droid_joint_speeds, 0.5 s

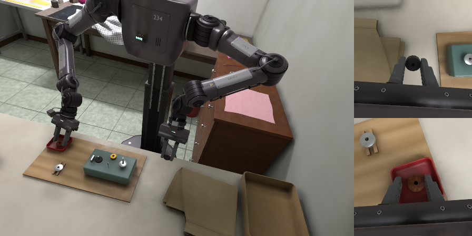R joints 5 53 -46 102 -10 -46 -103, 471 -269 36, 55 -6 -83, -11 -99 0, 42. L joints 82 68 -108 125 -48 -43 132, 458 241 194, 53 3 -85, -1 -100 -4, 27. Torso joints 859. Camera 937 317 840, -73 -11 -67, -30 94 17

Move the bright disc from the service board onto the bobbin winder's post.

[0.33, -0.30, 0.08, -0.17, -0.38, -0.07, -0.10, 0.55, 0.00, 0.00, 0.00, 0.00, 0.00, 0.00, 0.00, 0.86, -0.001]
